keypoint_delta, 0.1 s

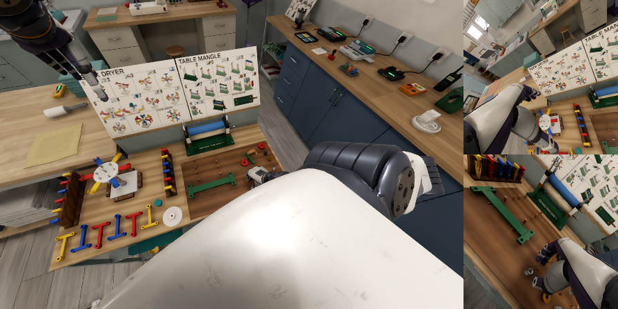R 105 712 291, 0 100 -1, -55 1 83, 28, tips 15 25 124, 23 69 125, 6 68 125, -10 40 66, -21 39 59. L -317 214 334, 0 100 0, 63 0 -78, 96, tips 15 12 123, 21 -106 124, 4 -106 125, -13 -107 122, -28 -104 102. Base. Head -39 57. Camera 782, 0 84 54, 100 0 0

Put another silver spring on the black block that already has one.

R499517500502500499498500506t500500500r500500500l499500499 L501500500 B500500500 E500500
